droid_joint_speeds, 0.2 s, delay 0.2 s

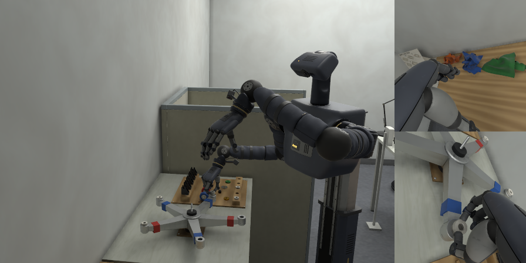R joints -38 26 43 109 69 -66 -50, 264 -484 847, -2 0 -100, 95 30 -2, 10, tips 18 30 107, 18 64 108, 6 45 63, -10 43 56, -22 42 51. L joints 103 32 -73 103 71 -98 66, 546 96 1279, 0 0 -100, -100 0 0, 96, tips 15 12 123, 21 -106 124, 4 -106 125, -13 -107 122, -28 -104 102. Torso joints 790. Base. Camera 1134 1150 1672, -42 -87 -26, -90 43 0

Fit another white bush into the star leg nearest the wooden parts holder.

[-0.06, -0.23, 0.18, -0.08, 0.41, 0.21, -0.51, 1.00, 0.000, 0.000, 0.000, 0.000, 0.000, 0.000, 0.000, 0.000, 0.000, 0.000, 0.000, 0.000, 0.000, 0.000, 0.000, 0.00, 0.01, 0.00, 0.01, 0.00, 0.00, 0.01, 0.00, 0.000, 0.000, 0.000, 0.000, 0.000, 0.000, 0.000, 0.000, 0.000, 0.000, 0.000, 0.000, 0.000, 0.000, 0.000, 0.000, 0.000, 0.000, 0.00]
